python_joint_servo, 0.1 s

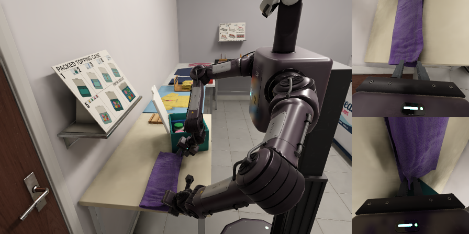R joints 79 18 -130 95 -64 -51 -88, 471 -179 26, 54 -33 -78, 82 0 57, 14. L joints 69 66 -123 103 4 1 -166, 464 200 50, 47 -56 -68, -83 -1 -56, 34. Torso joints 818. Base. Camera 309 811 736, 15 -89 -43, -99 -15 -5
right.servo_j([1.380, 0.317, -2.269, 1.666, -1.125, -0.886, -1.542])
right.gripper.move(0.014)
left.servo_j([1.212, 1.150, -2.153, 1.792, 0.078, 0.013, -2.906])
left.gripper.move(0.034)
torso.move(0.818)
base.move(0.000, 0.000, 0.000)

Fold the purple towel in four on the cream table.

right.servo_j([1.387, 0.318, -2.240, 1.711, -1.203, -0.894, -1.479])
right.gripper.move(0.032)
left.servo_j([1.268, 1.189, -2.111, 1.901, -0.038, -0.147, -2.768])
